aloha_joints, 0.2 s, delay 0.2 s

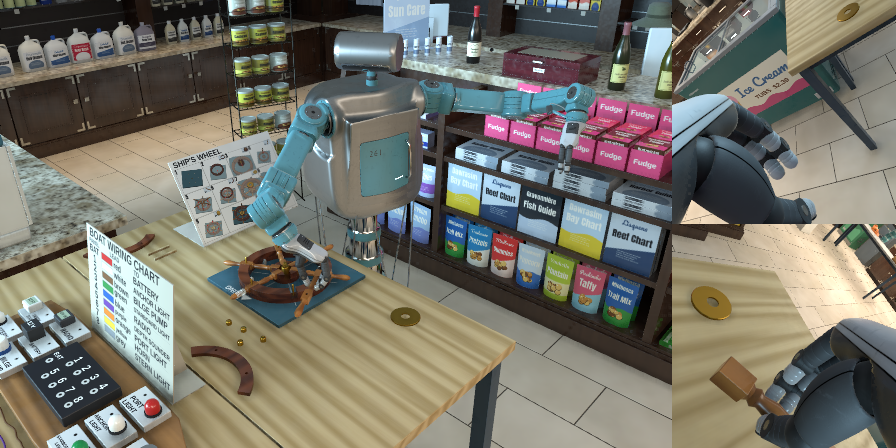R joints 61 47 -5 47 65 -94 -64, 539 -520 173, -1 0 -100, 75 67 0, 12, tips 16 31 124, 21 57 126, 5 58 125. L joints 78 58 -50 74 99 -84 -42, 539 379 264, 0 0 -100, -59 81 0, 30, tips 15 -24 124, 21 -69 125, 4 -70 125. Torso joints 360. Base. Camera 1634 -1116 991, -76 46 -47, 53 85 -3
[1.363, 1.018, -0.872, 1.284, 1.721, -1.465, -0.728, 0.32, 0.015, -0.024, 0.124, 0.021, -0.069, 0.125, 0.004, -0.070, 0.125, 1.061, 0.814, -0.083, 0.815, 1.127, -1.633, -1.111, 0.12, 0.016, 0.031, 0.124, 0.021, 0.057, 0.126, 0.005, 0.058, 0.125, 0.360, 0.000, 0.000, 0.000]

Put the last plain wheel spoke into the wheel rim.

[1.362, 1.019, -0.872, 1.286, 1.721, -1.465, -0.727, 0.32, 0.015, -0.024, 0.124, 0.021, -0.069, 0.125, 0.004, -0.069, 0.125, 0.888, 0.861, -0.005, 1.004, 1.218, -1.689, -1.101, 0.00, 0.016, 0.041, 0.121, 0.021, 0.052, 0.124, 0.004, 0.054, 0.124, 0.360, 0.000, 0.000, 0.000]
